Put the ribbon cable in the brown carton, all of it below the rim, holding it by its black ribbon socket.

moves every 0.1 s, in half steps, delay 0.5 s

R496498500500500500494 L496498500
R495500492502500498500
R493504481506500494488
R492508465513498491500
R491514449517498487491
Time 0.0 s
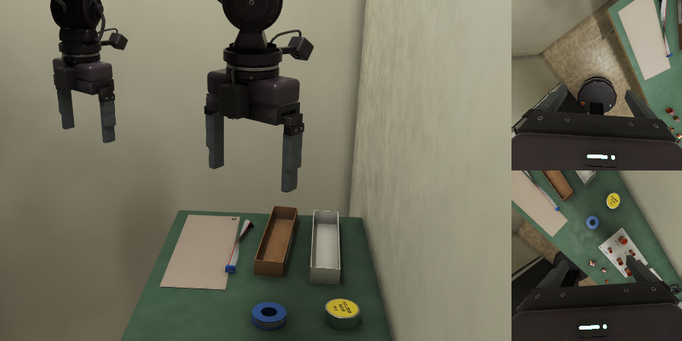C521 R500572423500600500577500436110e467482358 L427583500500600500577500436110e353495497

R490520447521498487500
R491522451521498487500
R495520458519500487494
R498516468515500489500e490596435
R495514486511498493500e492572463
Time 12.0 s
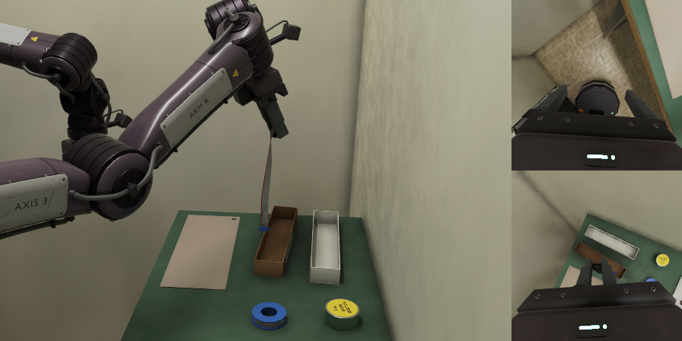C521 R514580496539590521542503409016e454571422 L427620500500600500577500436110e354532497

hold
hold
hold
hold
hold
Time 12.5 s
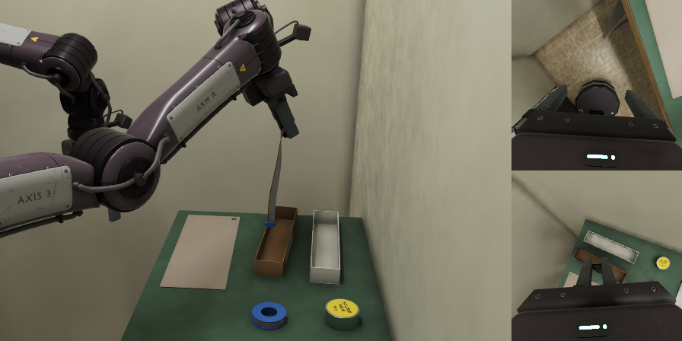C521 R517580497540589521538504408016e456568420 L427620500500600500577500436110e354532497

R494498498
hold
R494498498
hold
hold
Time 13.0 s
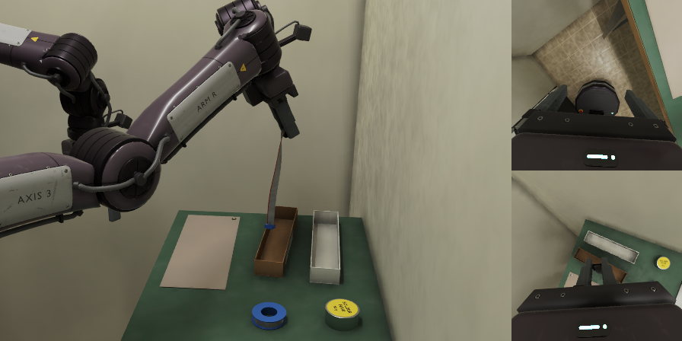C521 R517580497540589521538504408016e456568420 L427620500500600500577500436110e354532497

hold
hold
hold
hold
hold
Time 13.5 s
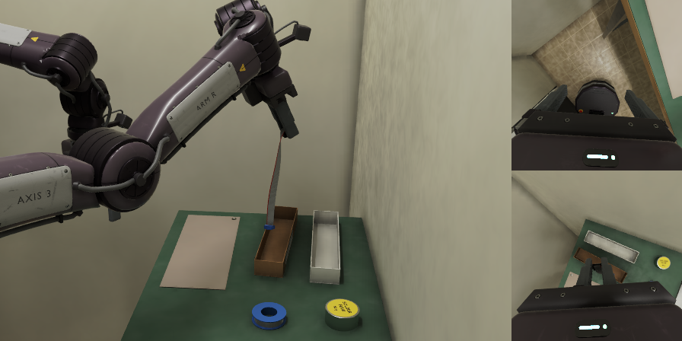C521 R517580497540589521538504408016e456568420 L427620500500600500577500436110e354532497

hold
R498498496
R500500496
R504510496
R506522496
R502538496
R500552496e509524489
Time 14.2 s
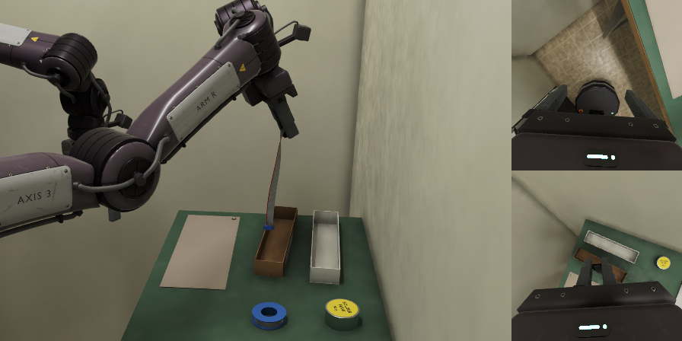C521 R517580497540589521538504408016e456568420 L427620500500600500577500436110e354532497

R498570502
R495576512502500500500
R492576530508500499500
R491570543512500499500
R490566551512500499500
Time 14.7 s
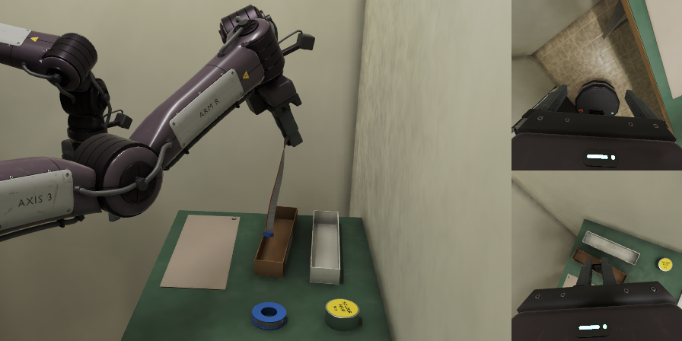C521 R519586497540589521538504408016e457573419 L427620500500600500577500436110e354532497

R490564555514500499500
R490562553514500499500
R491562545512500499500
R494556530508500499500
R495552516
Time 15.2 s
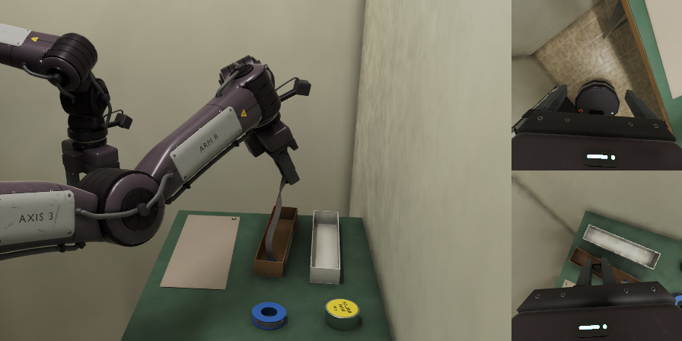C521 R518607505540588525538509408016e457580417 L427620500500600500577500436110e354532497

R496542506
R496534500502500500500
R494522496
R494514494
hold
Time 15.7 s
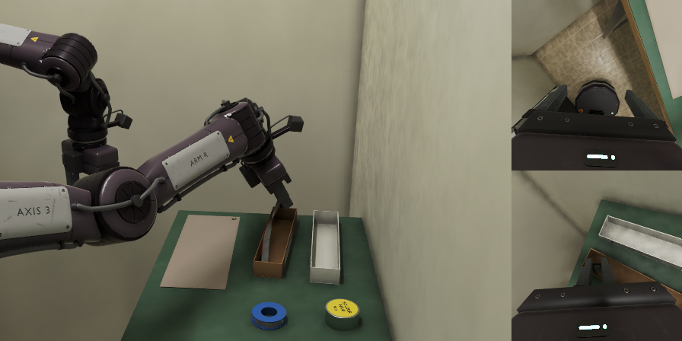C521 R517625517541585533538517409016e454581420 L427620500500600500577500436110e354532497

hold
hold
hold
hold
hold
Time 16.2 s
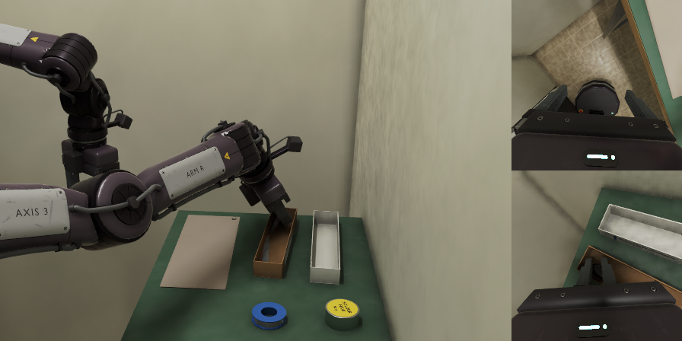C521 R517632517541585534538518409016e453583420 L427620500500600500577500436110e354532497

hold
R496496494500500500510
R496496494500500500504
hold
hold
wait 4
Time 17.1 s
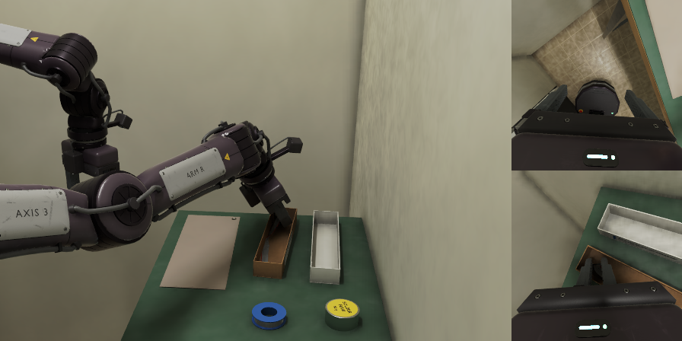C521 R517632517541585534538518409016e453583419 L427620500500600500577500436110e354532497

R492492495
R489482491
R485466485
R481450481e509506489
R477436480e509500491
R475420480
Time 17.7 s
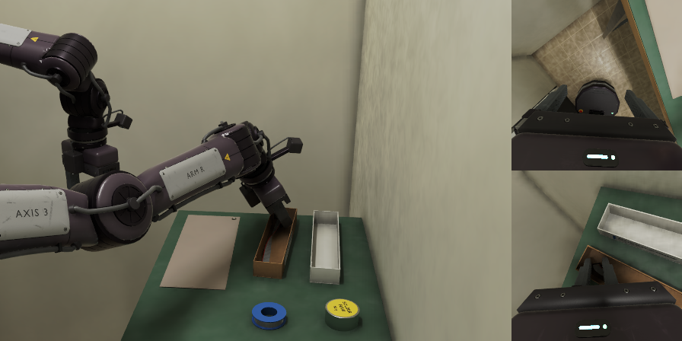C521 R517632517541585534538518409020e453583419 L427620500500600500577500436110e354532497

R479420483500500500525
R483436487
R489460491
R492482495
hold
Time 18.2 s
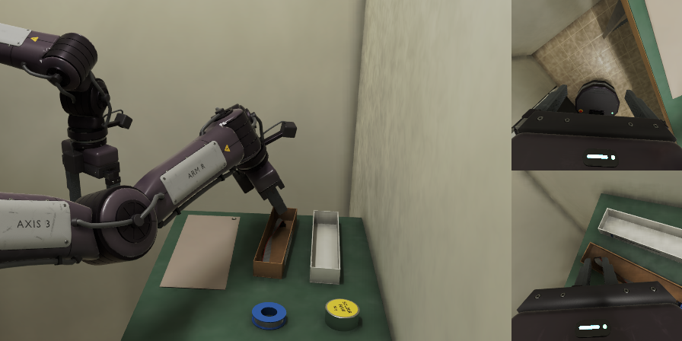C521 R513619514541585534538518409020e455587416 L427620500500600500577500436110e354532497

hold
hold
hold
hold
hold
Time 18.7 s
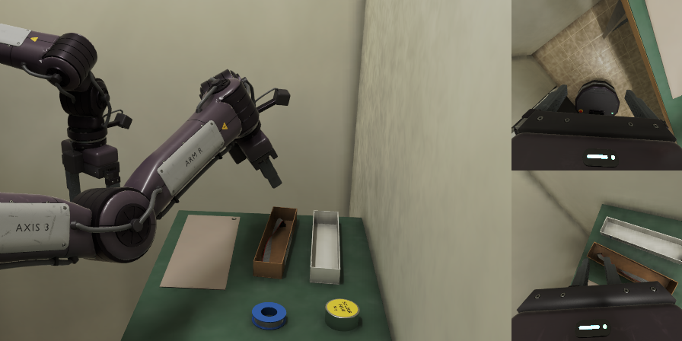C521 R511608511541585534538518409041e455586417 L427620500500600500577500436110e354532497

hold
R498498500
hold
R498498500
hold
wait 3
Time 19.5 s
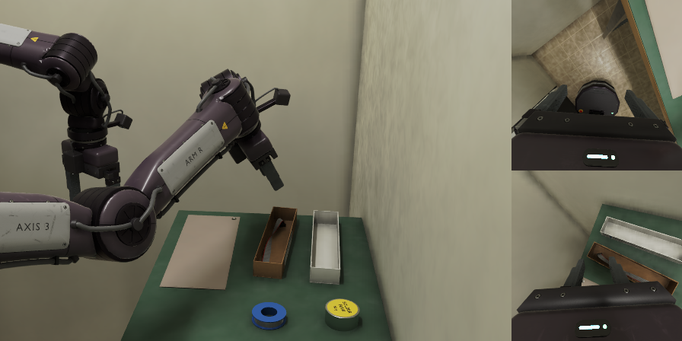C521 R511608512541585534538518409045e455585417 L427620500500600500577500436110e354532497

hold
hold
hold
hold
hold
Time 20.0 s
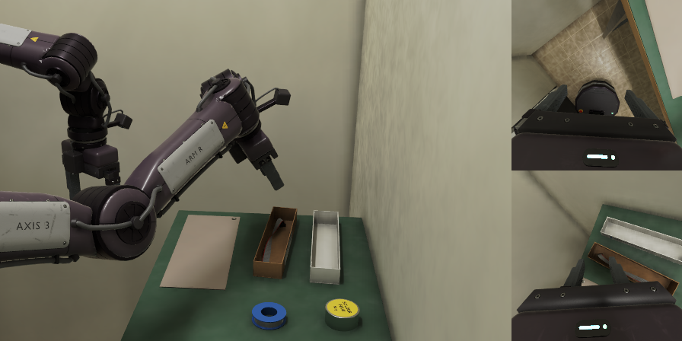C521 R511608512541585534538518409045e455585417 L427620500500600500577500436110e354532497

hold
hold
hold
hold
hold
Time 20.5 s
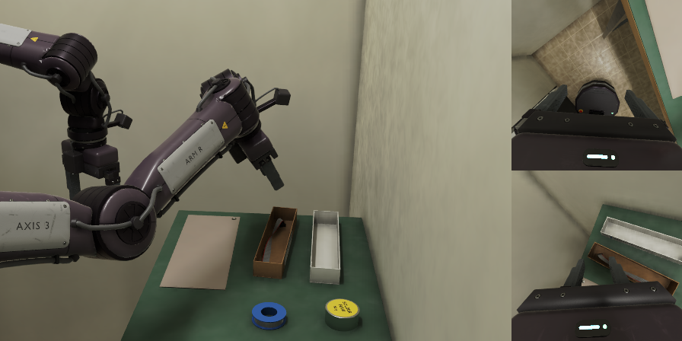C521 R511608512541585534538518409045e455585417 L427620500500600500577500436110e354532497

done
